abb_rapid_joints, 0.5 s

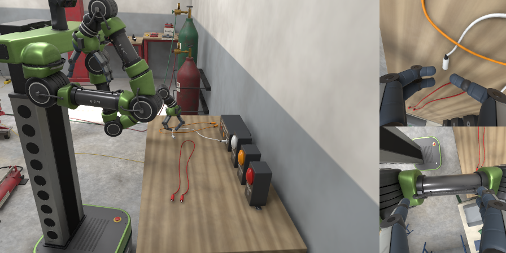R joints 2 80 129 1 110 -1, 252 -228 1309, 0 0 -100, 100 0 0, 126, tips 0 -75 146, 12 74 147, -12 74 147. L joints 19 2 129 5 -96 -155, 470 295 847, 6 -33 -94, 82 55 -15, 23, tips 0 20 130, 12 -20 131, -12 -20 131. Torso joints 501. Base. Camera 717 -1168 1614, -9 89 -44, 99 13 5
T_ROB_R: MoveAbsJ [1.8,80.2,129.4,1.2,110.4,-0.9], vmax, fine, tool0;
T_ROB_R: g_MoveTo 126.1;
T_ROB_R: Set_thumb [0.0,-74.8,145.6];
T_ROB_R: Set_index [11.5,73.6,146.7];
T_ROB_R: Set_middle [-11.5,73.6,146.7];
T_ROB_L: MoveAbsJ [18.9,2.4,129.0,5.2,-96.2,-155.0], vmax, fine, tool0;
T_ROB_L: g_MoveTo 23.2;
T_ROB_L: Set_thumb [0.0,20.5,129.6];
T_ROB_L: Set_index [11.5,-19.8,130.5];
T_ROB_L: Set_middle [-11.5,-19.8,130.6];
Set_torso [501.3];
Set_base [0.0,0.0,0.0];

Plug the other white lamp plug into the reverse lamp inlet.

T_ROB_L: MoveAbsJ [18.5,-1.8,127.5,4.1,-88.5,-155.6], vmax, fine, tool0;
T_ROB_L: g_MoveTo 23.0;
T_ROB_L: Set_thumb [0.0,20.4,129.7];
T_ROB_L: Set_index [11.5,-19.7,130.5];
T_ROB_L: Set_middle [-11.5,-19.7,130.7];
